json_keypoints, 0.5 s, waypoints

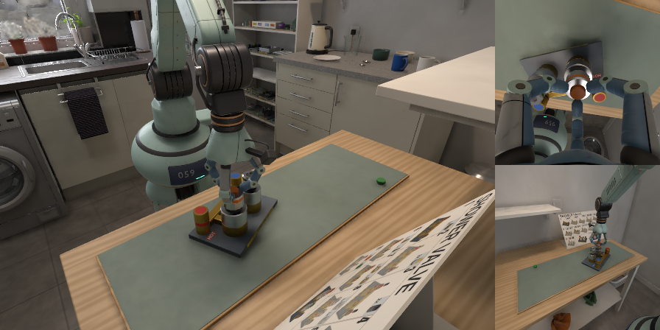R 464 -17 120, 0 1 -100, -12 -99 -1, 29, tips 0 -23 132, 20 11 132, -20 11 132. Base. Camera 901 -203 469, -77 39 -51, 46 89 -2
{"arm": {"points": [464.0, -18.1, 239.7, 466.9, 7.1, 119.9, 461.0, -41.8, 119.6], "thumb": [0.0, -22.8, 131.9], "index": [19.8, 11.1, 132.0], "middle": [-19.6, 10.8, 132.0]}, "base": [0.0, 0.0, 0.000]}

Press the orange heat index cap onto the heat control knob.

{"arm": {"points": [464.9, -19.1, 253.6, 467.3, 2.7, 133.7, 462.2, -39.5, 133.4], "thumb": [0.0, -18.3, 133.0], "index": [16.0, 9.3, 133.0], "middle": [-16.8, 9.4, 133.0]}, "base": [0.1, 0.0, 0.000]}
